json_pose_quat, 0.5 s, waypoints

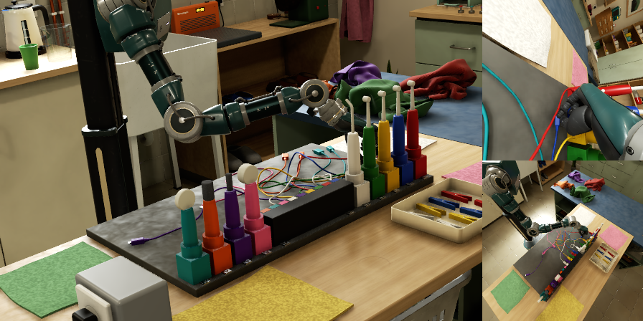R 652 -235 40, 16 -39 -91, 93 37 1, 0, tips 6 42 121, 18 44 120, 6 43 74, -10 40 66, -21 39 60. Base. Camera 688 -1991 710, -18 92 -34, 98 16 -8
{"arm": {"position": [0.652, -0.235, 0.040], "rotation": [0.181, 0.549, 0.807, -0.117], "gripper": 0.000, "thumb": [0.006, 0.042, 0.121], "index": [0.018, 0.044, 0.120], "middle": [0.006, 0.043, 0.074], "ring": [-0.010, 0.040, 0.066], "little": [-0.021, 0.039, 0.060]}, "base": [0.000, 0.000, 0.000]}

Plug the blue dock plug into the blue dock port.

{"arm": {"position": [0.652, -0.237, 0.035], "rotation": [0.179, 0.548, 0.809, -0.118], "gripper": 0.023, "thumb": [0.020, 0.022, 0.125], "index": [0.015, 0.072, 0.125], "middle": [0.006, 0.043, 0.073], "ring": [-0.010, 0.040, 0.065]}, "base": [0.000, 0.000, -0.001]}
